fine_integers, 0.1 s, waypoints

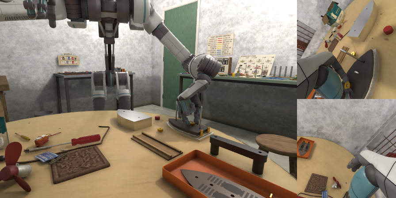R 612 -211 423, 0 0 -100, 100 0 0, 119, tips 21 -14 152, 30 130 154, 6 130 155. L 619 294 53, 34 5 -94, -10 99 2, 8, tips 22 -38 152, 24 -78 154, 9 -55 80. Base. Camera 1236 -54 291, -95 25 -21, 25 97 0
61228,-21139,42283,22186,22216,-40,11900,2128,-1357,15191,2995,12960,15360,574,13028,15451,61876,29396,5299,-1372,27855,503,763,2218,-3836,15214,2352,-7753,15408,914,-5525,7971,0,0,0

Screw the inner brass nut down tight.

61236,-21159,42313,22212,22217,-4,11900,2125,-1353,15192,2996,12954,15362,572,13023,15453,61947,29457,5098,4433,27668,-737,0,2196,-4586,15031,2439,-7109,15246,913,-5522,7970,21,15,4
